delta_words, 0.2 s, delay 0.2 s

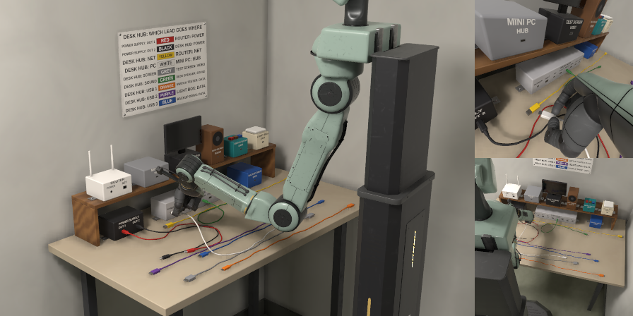R -204 909 2102, -33 94 6, 33 6 94, 0, tips 22 42 129, 25 68 131, 8 54 75, -14 52 68. Base. Camera 1760, 0 32 95, 100 0 0

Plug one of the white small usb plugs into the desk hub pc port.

R right 45 down 16 away 78 cw 17 tipleft 1t504522487i504479485m500500500r500500500 B500500500
